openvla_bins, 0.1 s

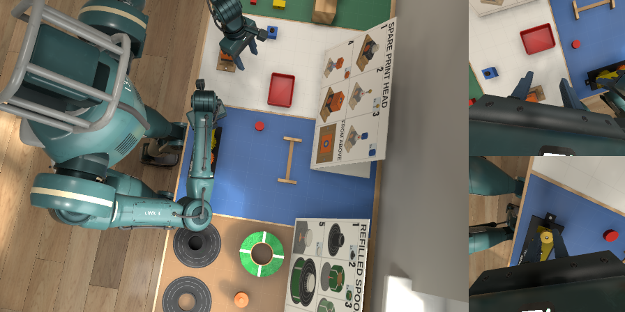R -83 -101 1360, -1 22 98, 91 -41 10, 22. L 39 -292 1288, 27 41 87, -63 76 -17, 54. Base. Camera 1368, 1 -22 -98

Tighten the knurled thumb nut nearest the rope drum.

128 128 128 128 128 130 35 128 128 128 128 128 128 124 128 128 128
